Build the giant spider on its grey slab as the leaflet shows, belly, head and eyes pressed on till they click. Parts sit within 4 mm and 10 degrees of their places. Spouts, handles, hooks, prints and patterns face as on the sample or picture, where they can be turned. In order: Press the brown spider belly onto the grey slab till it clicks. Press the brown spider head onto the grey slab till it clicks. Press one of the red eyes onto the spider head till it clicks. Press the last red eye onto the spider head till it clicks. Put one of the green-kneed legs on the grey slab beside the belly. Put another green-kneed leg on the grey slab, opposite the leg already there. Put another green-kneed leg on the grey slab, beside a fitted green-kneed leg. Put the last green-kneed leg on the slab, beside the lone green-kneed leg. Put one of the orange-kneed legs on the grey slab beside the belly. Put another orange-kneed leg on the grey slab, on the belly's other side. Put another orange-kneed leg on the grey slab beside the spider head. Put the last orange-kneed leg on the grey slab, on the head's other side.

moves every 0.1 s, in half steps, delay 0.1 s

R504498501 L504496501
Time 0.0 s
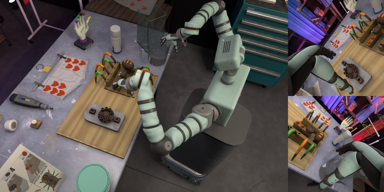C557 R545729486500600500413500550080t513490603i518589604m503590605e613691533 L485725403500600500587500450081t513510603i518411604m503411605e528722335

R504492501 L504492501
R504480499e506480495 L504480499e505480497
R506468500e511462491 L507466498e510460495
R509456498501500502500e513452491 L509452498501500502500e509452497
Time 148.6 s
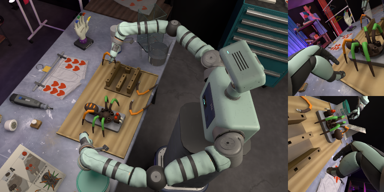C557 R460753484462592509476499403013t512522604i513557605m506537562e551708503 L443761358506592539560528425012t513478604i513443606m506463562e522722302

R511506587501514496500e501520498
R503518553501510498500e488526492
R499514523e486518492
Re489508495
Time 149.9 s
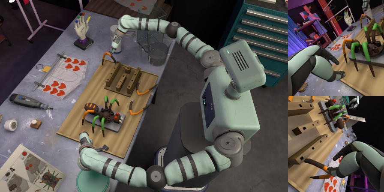C557 R461756502465593512466500406013t512522604i513557605m506537562e552711504 L443761358506592539560528425012t513478604i513443606m506463562e522722302

R498510499
R494524500
R491526502
R491526502t501503500i500499500e477526480
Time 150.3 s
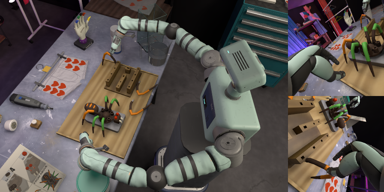C557 R460759502465593512466499406013t512522604i513557605m506537562e551713503 L443761358506592539560528425012t513478604i513443606m506463562e522722302

R494524500t501505500i500496500e480526482
R498520501
R500508500t500504500i500496500
Rt500504500i500496500
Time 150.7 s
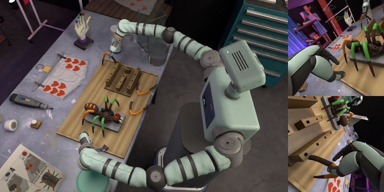C557 R457765503465593512466499406007t513526604i513554605m506537562e547718499 L442761358506592539560528425012t513478604i513443606m506463562e522722302

Rt500504500i500496500
Rt500504500i500496500
Rt500503499i500497499
Rt500506498i501494498m500500498
Rm500500497
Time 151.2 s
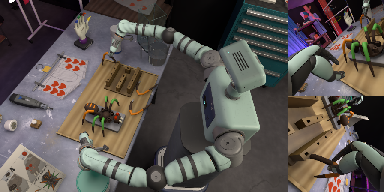C557 R457766503465593512466500406003t513529605i513552606m506537562e547718499 L443761358506592539560528425012t513478604i513443606m506463562e522722302

Rt500508498i501493498
R503490497m500500497
R503468497
R503444490502502501500t501507498m500500497
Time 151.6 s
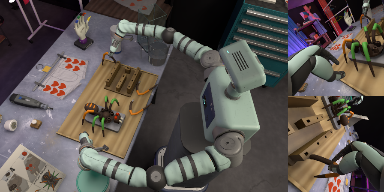C557 R457765503465593512466500406002t513529605i513551605m506537559e547718499 L443761358506592539560528425012t513478604i513443606m506463562e522722302

R500434458502508501500
R495438419501516502500
R492450395501520504500m500500498
R492458383501522504500
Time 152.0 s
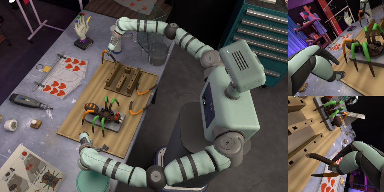C557 R456753494466593516460501408002t513529605i513551605m506537556e551711503 L443761358506592539560528425012t513478604i513443606m506463562e522722302

R489460378501522504500e486462490
R489462378503522505500
R488464379503524505500
R488462379501524504500
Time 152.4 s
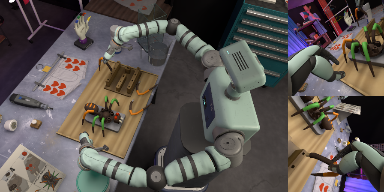C557 R454746471466591522447501415002t513529605i513551605m506537554e549703501 L443762358506592539560528425012t513478604i513443606m506463562e522722302

R491462378501522504500
R491464378503524505500
R490474380503524505500
R489488384503522505500
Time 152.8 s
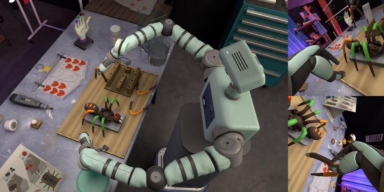C557 R451739445467590530433500426002t513529605i513551605m506537554e539697490 L443761358506592539560528425012t513478604i513443606m506463562e522722301

R490514401503520503500
R495540421501516502500
R498564445501512502500
R500578466
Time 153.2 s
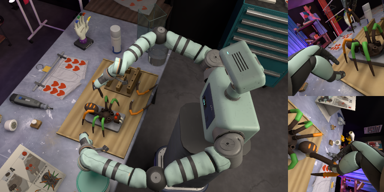C557 R449741419471588538421500439002t513529605i513551605m506537554e528697473 L442762357506592539560528425012t513478604i513443606m506463562e522722301

R501570484499502502500e488538478
R504556495499502502500e492530485
R504530499e495518490
hold
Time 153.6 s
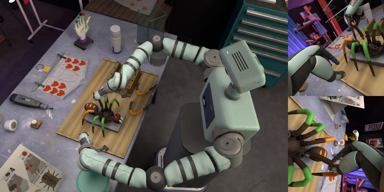C557 R448757414472587540418500442002t513529605i513551605m506537554e525704468 L442761357506592539560528425012t513478604i513443606m506463562e522722301

hold
hold
hold
hold
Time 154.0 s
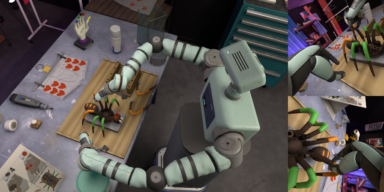C557 R448758414472587540418500442002t513529605i513551605m506537554e525705468 L443761357506592539560528425012t513478604i513443606m506463562e522722301

R503496503
R503496505
hold
hold
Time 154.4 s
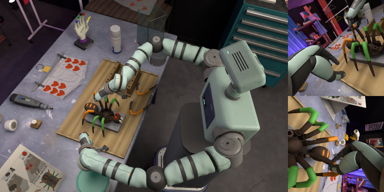C557 R448758415471587540418500442002t513529605i513551605m506537554e525705468 L443761357506592539560528425012t513478604i513443606m506463562e522722301

hold
R501504504
R498508508
R498506506
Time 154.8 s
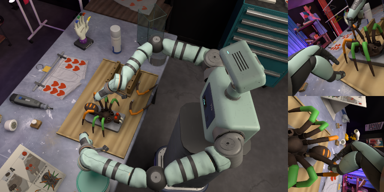C557 R448759415472587540418500442002t513529605i513551605m506537554e525705468 L443761357506592539560528425012t513478604i513443606m506463562e522722301

R501504502
R504506501
R504508499
R504506499
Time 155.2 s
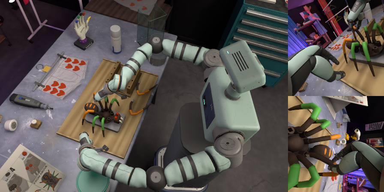C557 R447761416472587540418500442002t513529605i513551605m506537554e525707468 L442761357506592539560528425012t513478604i513443606m506463562e522722301

hold
hold
hold
R504498499t501513495i502487495
R507498498t502521491i504479491
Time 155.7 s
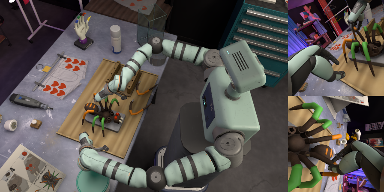C557 R448762416471587540418500442002t513529605i513551605m506537554e525707468 L443761357506592539560528425012t513478604i513443606m506463562e522722301

R507500496t503525489i505476489
R507502496i505476489m500501499
R505506497
R504510499
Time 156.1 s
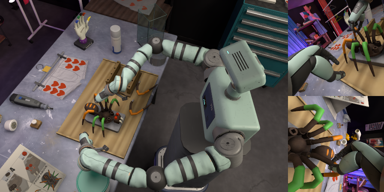C557 R449763415471587540418500442000t512531604i513550605m506538554e525708468 L443761357506592539560528425012t513478604i513443606m506463562e522722301

R504514501m500500499
R504516499
R502514499
R502512499
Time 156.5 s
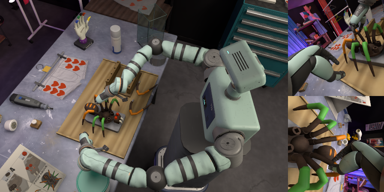C557 R449766415471587540418500442001t512531604i513550605m506538553e525709468 L443761357506592539560528425012t513478604i513443606m506463562e522722302

hold
hold
hold
R504500501t504518492i504481492
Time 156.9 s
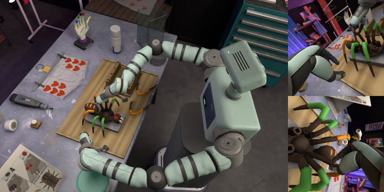C557 R449766415471587540418499442000t511531604i513550605m506538553e525710467 L443761357506592539560528425012t513478604i513443606m506463562e522722302

R504494501t501506498i501493498
Rt500499500i500501500
Rt499499500
R504496501t499499500i500502500
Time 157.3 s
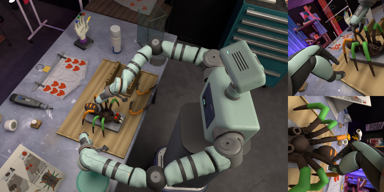C557 R449766415471587540418500442003t512529604i513552605m506538553e525710468 L442762357506592539560528425012t513478604i513443606m506463562e522722302

R504492499t500498500i500502500
R509476492t500494500i500505500m500500501
R515460484i500504500m500500502
R517454480t501496500i500502500m500498506
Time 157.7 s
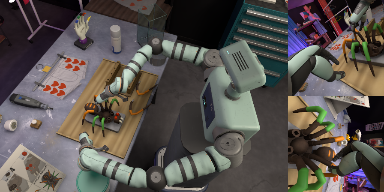C557 R450763413471587540418500442009t512525604i513556605m506538553e525708468 L443761357506592539560528425012t513478604i513443606m506463562e522722301

R516456482m499498506
R511472491m499499506
R505490497
Rm500500502
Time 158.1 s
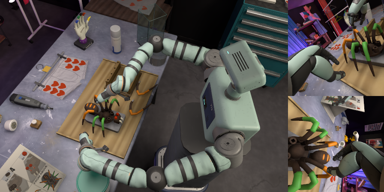C557 R452756410471587540418500442011t512523604i513557605m505536560e525704467 L443761357506592540560528425012t513478604i513443606m506463562e522722301

Rm500501502
hold
hold
Rt500498500i500501500m500500501
Rt500492502i500509502m500501510
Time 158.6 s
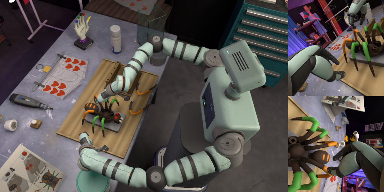C557 R452756410472587540418500442011t512523604i513557605m505537562e525704467 L443761357506592539560528425012t513478604i513443606m506463562e522722301

Rt500481501i501520501m499511528
Rt500473499i504526499m498537539
Rt500475497i504521497m498547530
Ri506513497m501536514
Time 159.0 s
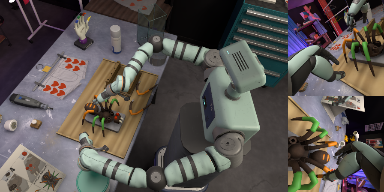C557 R452756410471587540418500442055t512501605i515580606m503558599e525704467 L443761357506592539560528425012t513478604i513443606m506463562e522722301

Rm502521502
Rm502510500
Ri501501500
hold
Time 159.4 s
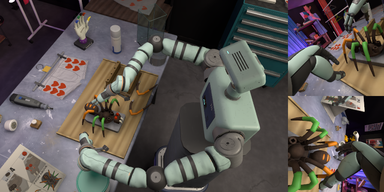C557 R452756410471587540418500442080t512490603i520589604m505588606e525704467 L443761357506592539560528425012t513478604i513443606m506463562e522722301

hold
R511472491
R524454482498494499500t500508501i500493501m500498499
R545472489493476494500t500513501i500488501m500492499
R565502501490458491500t500516501i500485501m500489500e527500562
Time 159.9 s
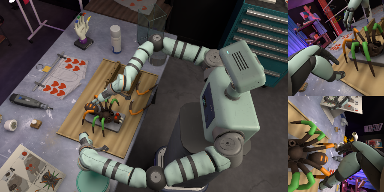C557 R454751408471588539420499441080t512491603i520587605m505589605e525701467 L442762357506592539560528425012t513478604i513443606m506463562e522722301

R571524513489448488500t500514500i500487500m500487500
R569536521488444486500t500513500i500488500m500488500
R567542520488444484500t500513500i500488500m500488500
R568542518491444483500t500512500i500488500m500488500
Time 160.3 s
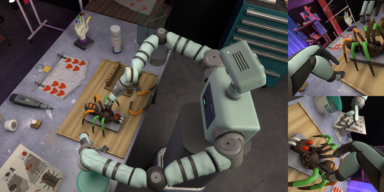C557 R468755409467592520446500416049t512510604i520569605m505574605e532703482 L443761357506592540560528425012t513478604i513443606m506463562e522722302

R566542516495444482500t500504500i500495500m500488500
R567542514495444482500t500503500i500495500m500493500
R567540514498442480500t500503500m500495500
R566540516499442481500t500499500i500499500m500499500
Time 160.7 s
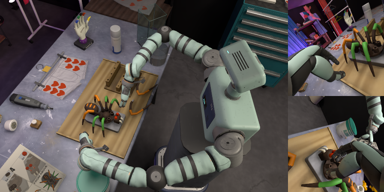C557 R483765413475597503486500401028t512519604i520559605m505560605e539709491 L443761357506592539560528425012t513478604i513443606m506463562e522722302

R567542514501444482500t501506499i499496499m500496499
R567542514504444480500t500501500i500499500m500498500
R567542514506444481500t501506499i500497499m500497499
R562542510505448483500t500499500i500501500m500500501
